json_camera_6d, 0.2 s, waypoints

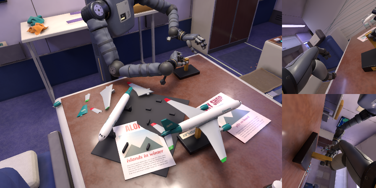R 262 -194 1233, 89 -5 45, -37 -64 67, 11, tips 13 33 124, 22 57 125, 6 60 125, -10 43 56, -22 42 51. L 376 -285 1332, 57 82 5, -48 29 83, 58, tips 15 -10 124, 24 -83 126, 6 -83 125, -10 -40 66, -21 -39 59. Base. Camera 1444, -7 -78 -62
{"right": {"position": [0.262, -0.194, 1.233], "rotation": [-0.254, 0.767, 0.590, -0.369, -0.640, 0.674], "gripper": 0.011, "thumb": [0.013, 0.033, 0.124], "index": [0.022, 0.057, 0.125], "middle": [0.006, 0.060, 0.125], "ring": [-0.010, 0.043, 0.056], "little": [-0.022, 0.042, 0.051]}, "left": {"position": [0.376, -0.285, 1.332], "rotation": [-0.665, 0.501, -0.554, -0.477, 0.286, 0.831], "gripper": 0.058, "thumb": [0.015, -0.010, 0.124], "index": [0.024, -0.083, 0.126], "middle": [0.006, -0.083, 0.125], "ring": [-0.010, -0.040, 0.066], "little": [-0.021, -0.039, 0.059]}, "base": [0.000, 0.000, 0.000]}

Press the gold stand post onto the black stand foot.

{"right": {"position": [0.263, -0.185, 1.239], "rotation": [-0.266, 0.765, 0.587, -0.368, -0.643, 0.671], "gripper": 0.000, "thumb": [0.024, 0.069, 0.107], "index": [0.020, 0.037, 0.116], "middle": [0.005, 0.045, 0.118], "ring": [-0.010, 0.043, 0.055], "little": [-0.021, 0.041, 0.051]}, "left": {"position": [0.377, -0.283, 1.332], "rotation": [-0.665, 0.500, -0.554, -0.478, 0.284, 0.831], "gripper": 0.058, "thumb": [0.015, -0.010, 0.124], "index": [0.024, -0.083, 0.126], "middle": [0.006, -0.084, 0.125], "ring": [-0.010, -0.040, 0.066], "little": [-0.021, -0.039, 0.059]}, "base": [0.000, 0.000, 0.000]}
